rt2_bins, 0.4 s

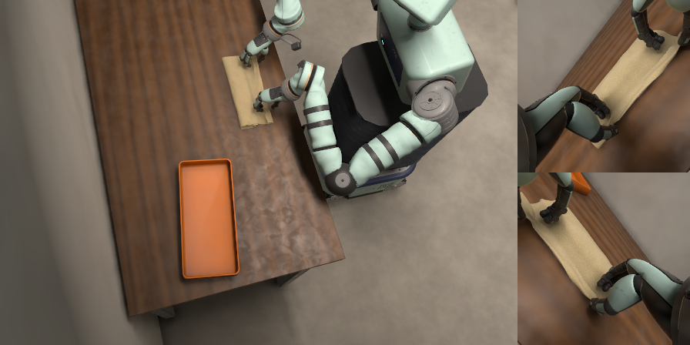R 518 -127 26, 0 0 -100, 99 14 0, 23, tips 13 22 104, 18 57 106, 4 57 105. L 515 34 23, 0 -1 -100, -99 14 0, 23, tips 13 -22 104, 18 -57 105, 4 -57 106. Base. Camera 812 644 1234, -17 -31 -93, -97 24 9

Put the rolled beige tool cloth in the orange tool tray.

0 135 133 146 141 125 124 183 128 128 128 128 128 128 128 128 128 134 124 147 119 126 132 181 128 128 128 128 128 128 128 128 128 128 128 128
